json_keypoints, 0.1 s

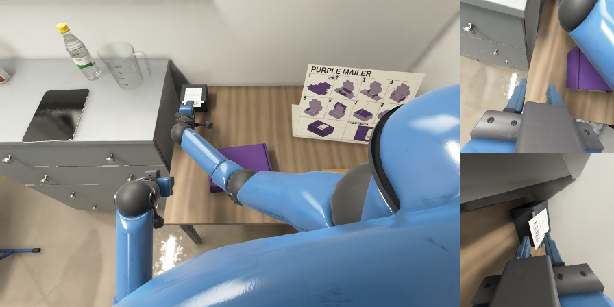R 752 -149 876, 83 -38 -41, 37 -16 91, 30. L 429 47 950, 49 -19 -85, -37 -93 0, 43. Base. Camera 91 -28 1599, 46 -21 -86, -42 -91 0
{"right": {"points": [652.2, -104.0, 925.0, 742.5, -145.2, 853.1, 761.4, -153.5, 899.0]}, "left": {"points": [369.7, 70.6, 1051.8, 417.3, 18.2, 950.0, 440.7, 76.3, 950.3]}, "base": [0.0, 0.0, 0.000]}

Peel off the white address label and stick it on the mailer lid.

{"right": {"points": [664.2, -109.6, 918.9, 754.5, -150.7, 846.7, 773.4, -158.9, 892.6]}, "left": {"points": [369.4, 70.7, 1052.0, 417.0, 18.3, 950.2, 440.4, 76.4, 950.4]}, "base": [0.1, 0.0, 0.000]}
